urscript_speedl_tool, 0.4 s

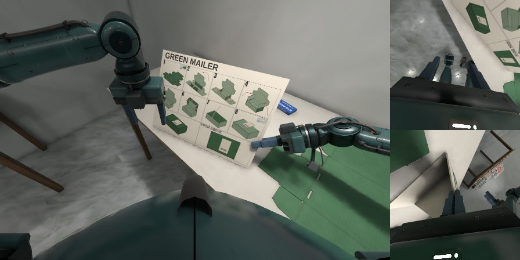R 196 388 280, -86 48 17, -42 -48 -77, 3. L -129 294 296, 0 100 0, 100 0 1, 70. Base. Head 0 49. Camera 474, 0 75 66, 100 0 0

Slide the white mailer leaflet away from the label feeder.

speedl(in_tool([-0.054, -0.016, 0.051, 0.00, 0.00, 0.00]), a=5) # right
rq_move(254) # right
speedl(in_tool([0.000, 0.000, 0.000, 0.00, 0.00, 0.00]), a=5) # left
rq_move(94) # left
set_base([0.000, 0.000, 0.000])
set_head([0.00, 0.00])
